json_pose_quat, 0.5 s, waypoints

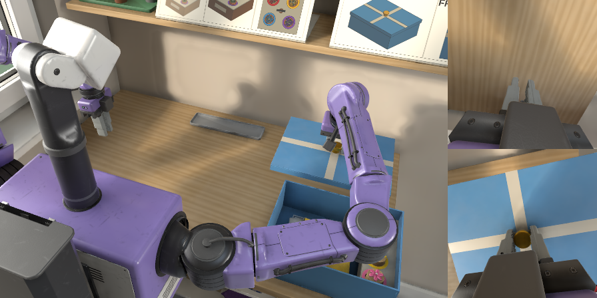R 587 -406 140, 34 0 -94, 1 -100 0, 31. L 439 257 112, 1 -9 -100, -100 0 -1, 16. Base. Camera -329 -423 841, 72 28 -64, 37 -93 1
{"right": {"position": [0.587, -0.406, 0.140], "rotation": [0.001, -0.985, -0.006, -0.175], "gripper": 0.031}, "left": {"position": [0.439, 0.257, 0.112], "rotation": [0.029, 0.707, -0.706, 0.033], "gripper": 0.016}, "base": [0.000, 0.000, 0.000]}

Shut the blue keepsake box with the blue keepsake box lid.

{"right": {"position": [0.398, -0.445, 0.149], "rotation": [0.000, -0.985, -0.001, -0.174], "gripper": 0.021}, "left": {"position": [0.438, 0.257, 0.112]}, "base": [0.000, 0.000, -0.001]}
